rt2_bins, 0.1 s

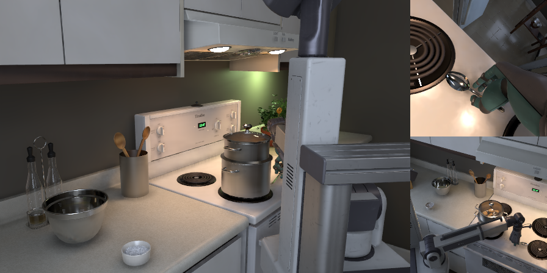R 684 -29 23, 29 29 -91, -58 -70 -41, 16, tips 15 32 122, 24 63 123, 6 64 123, -9 32 79, -18 32 70. Camera -775 485 538, 97 -11 -22, -11 -99 0

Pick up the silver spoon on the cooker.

0 128 128 127 128 128 128 211 128 128 128 128 128 128 128 128 128 128 128 128 128 128 128
